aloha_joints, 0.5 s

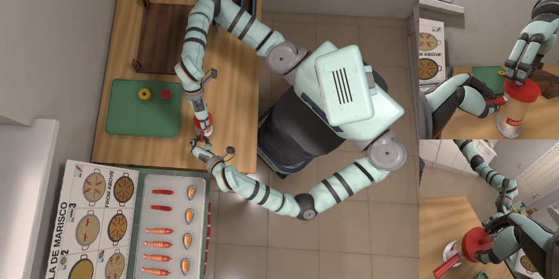R joints 74 102 -34 117 144 -76 -2, 486 -265 154, 1 0 -100, 47 88 0, 41, tips 12 13 104, 20 66 105, 5 66 105. L joints 92 15 -47 73 106 -60 49, 531 -221 101, -54 -57 -61, -70 71 -4, 8, tips 13 -28 104, 18 -47 105, 2 -49 105. Torso joints 91. Base. Camera 648 -43 1067, -14 -16 -98, -75 66 0
[1.599, 0.268, -0.817, 1.274, 1.857, -1.054, 0.855, 0.09, 0.013, -0.028, 0.104, 0.018, -0.047, 0.105, 0.002, -0.049, 0.105, 1.287, 1.775, -0.601, 2.043, 2.510, -1.319, -0.037, 0.51, 0.012, 0.013, 0.104, 0.020, 0.066, 0.105, 0.005, 0.066, 0.105, 0.091, 0.000, 0.000, 0.000]

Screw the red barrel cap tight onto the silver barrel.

[1.600, 0.264, -0.817, 1.264, 1.858, -1.055, 0.850, 0.00, 0.013, -0.040, 0.100, 0.017, -0.041, 0.103, 0.003, -0.042, 0.102, 1.331, 1.840, -0.628, 2.293, 1.977, -1.284, 0.988, 0.51, 0.013, 0.013, 0.105, 0.020, 0.067, 0.105, 0.006, 0.066, 0.105, 0.091, 0.000, 0.000, 0.000]
